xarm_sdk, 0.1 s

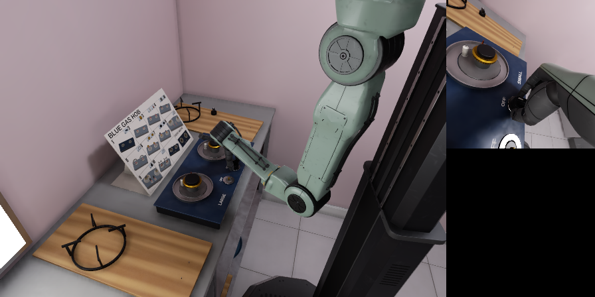R 331 -351 87, -1 -1 -100, -41 -91 2, 18, tips 19 29 149, 21 78 151, 8 52 90, -13 48 80. Base. Camera 255 570 865, 11 -79 -61, -99 -15 1
arm.set_servo_cartesian([331.2, -351.3, 87.2, 179.0, 0.3, -24.4])
arm.set_gripper_position(131)
arm.move_thumb(19.2, 28.6, 149.0)
arm.move_index(20.6, 78.4, 150.5)
arm.move_middle(8.4, 52.4, 89.7)
arm.move_ring(-13.3, 48.3, 79.8)
base.move(0.0, 0.0, 0.0)

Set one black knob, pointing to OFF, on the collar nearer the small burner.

arm.set_servo_cartesian([331.2, -351.4, 87.1, 179.1, 0.3, -24.4])
arm.set_gripper_position(2)
arm.move_thumb(20.2, 42.6, 146.0)
arm.move_index(21.5, 68.4, 147.5)
arm.move_middle(8.4, 52.4, 85.7)
arm.move_ring(-13.3, 48.3, 75.8)
